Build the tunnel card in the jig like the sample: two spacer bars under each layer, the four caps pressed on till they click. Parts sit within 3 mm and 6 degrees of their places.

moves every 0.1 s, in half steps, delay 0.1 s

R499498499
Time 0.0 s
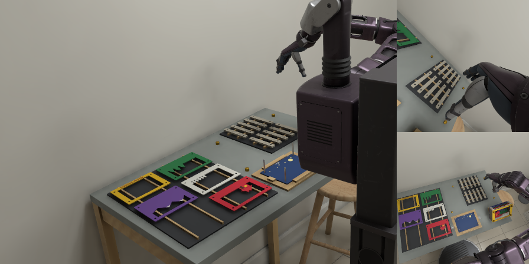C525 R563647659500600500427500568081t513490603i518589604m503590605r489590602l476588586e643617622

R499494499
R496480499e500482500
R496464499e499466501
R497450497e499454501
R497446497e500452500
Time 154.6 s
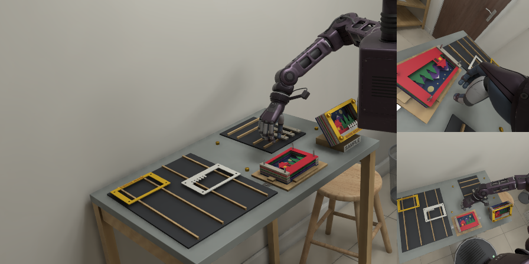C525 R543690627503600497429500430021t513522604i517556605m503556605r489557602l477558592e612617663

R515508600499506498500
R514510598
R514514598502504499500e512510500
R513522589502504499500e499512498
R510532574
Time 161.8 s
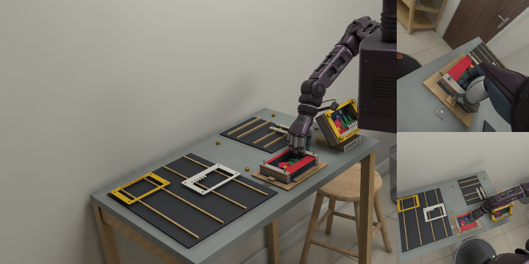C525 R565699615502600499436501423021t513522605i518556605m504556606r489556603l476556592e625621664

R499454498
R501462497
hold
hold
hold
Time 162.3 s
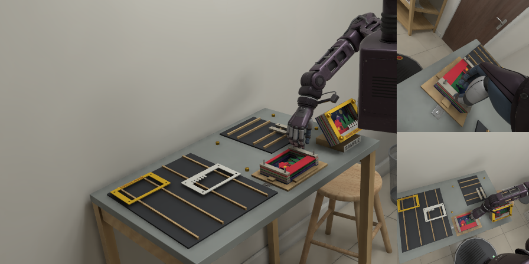C525 R565693615502600499436501423022t513522605i518556605m504557606r489557603l476559592e627619664

R472500497498514501500t500495500i500505500m500505500r500505499l501505500
R445500493498528501500
R432502491500534500500
R431502492499536498500
R435502495497538499500
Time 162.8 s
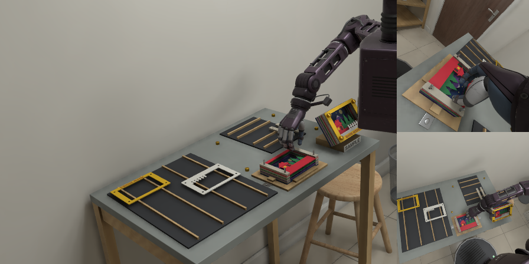C525 R555693614502600498424500435031t513518605i518561605m504561606r489562602l477563592e621620664

R437502495498540501500
R441502493498538501500
R441500493498538501500
R443500494498538501500
R443500494498538501500e460524486
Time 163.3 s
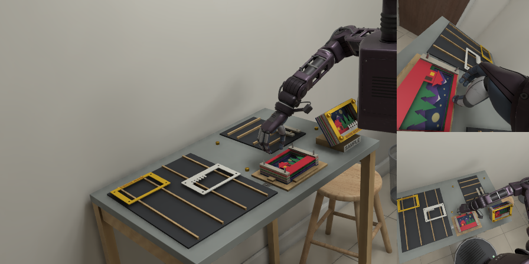C525 R539693613501600495407499464031t513517605i518561605m504562606r489562602l477563592e610627662

R443500494499538503500
R443500494499538503500
R446502494498538501500
R448502493498536501500
R446502494500536500500
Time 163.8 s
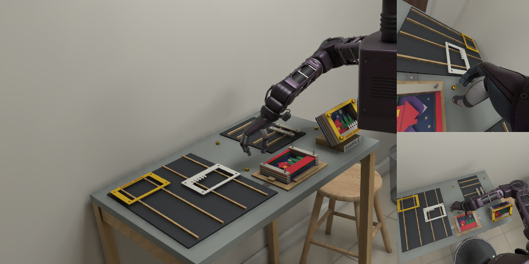C525 R524694612498600494400498498031t513517605i518561605m504562606r489562602l477563592e599634657

R445502493500538500500
R445500493499538503500
R445500493499536503500
R443502494499536503500e449510462
R441502493499538503500
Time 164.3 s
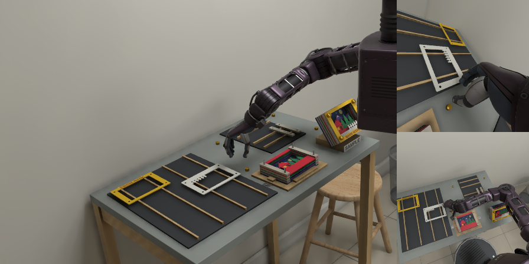C525 R509694611496600493405498531031t513517605i518561605m504562606r489562602l477563592e586640648

R441502493501538502500
R441504493501538502500
R438506493499538503500
R435508492499536503500
R435512492501534502500
